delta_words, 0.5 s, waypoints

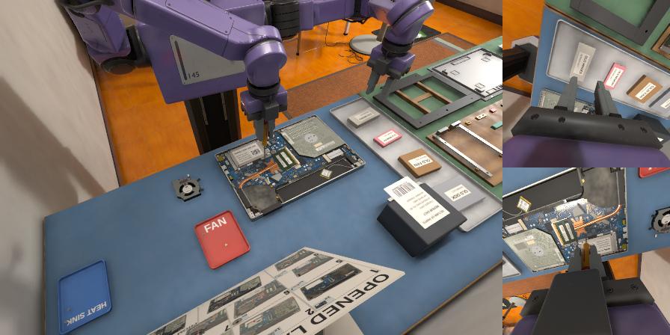R 13 458 473, 1 100 0, -93 1 -37, 16. L 345 468 636, 0 100 0, 64 0 -77, 34. Base. Camera 1390, -3 78 62, 100 4 0

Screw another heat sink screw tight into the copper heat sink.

R right 2 down 2 near 1 cw 76 close 16 L right 1 B500500500
